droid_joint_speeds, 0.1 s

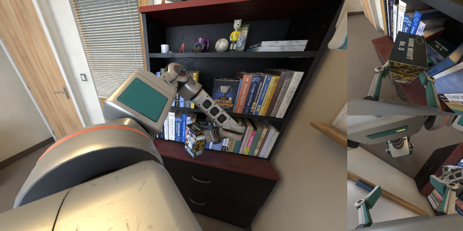R joints 154 -4 -97 57 -89 148 -170, 340 46 1413, 0 0 -100, 0 100 0, 144. L joints -58 142 32 104 -138 109 113, 531 530 951, 1 76 -64, 100 -1 0, 83. Torso joints 286. Camera 94 81 1404, 44 78 -44, 87 -49 0

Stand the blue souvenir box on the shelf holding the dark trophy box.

[0.00, -0.01, -0.01, -0.01, 0.00, 0.00, -0.01, 0.00, 0.71, -0.14, -0.18, 0.45, 0.00, -0.08, -0.51, 0.45, 0.000]
